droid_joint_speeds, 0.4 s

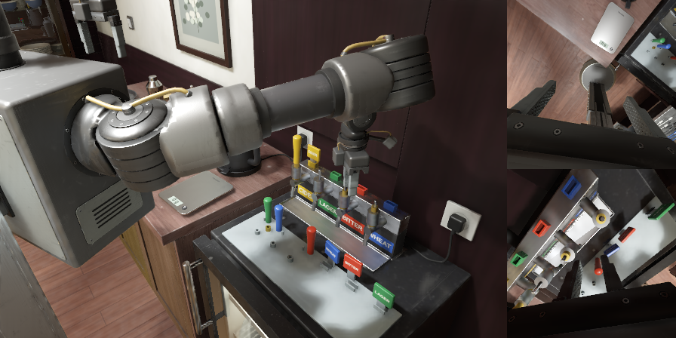R joints 104 48 -122 91 -69 6 8, 541 -429 231, 3 -3 -100, -83 -56 -1, 30. L joints 170 15 -144 121 -33 55 -172, 383 185 560, 0 0 -100, 0 -100 0, 110. Torso joints 936. Base. Camera -229 -616 766, 72 45 -53, 50 -86 -4

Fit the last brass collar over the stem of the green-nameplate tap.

[-0.16, -0.44, 0.12, 0.54, -0.03, -0.52, 0.48, 0.72, 0.01, 0.00, 0.00, 0.01, 0.00, 0.00, 0.01, 0.00, 0.000, 0.000, 0.000, 0.000]
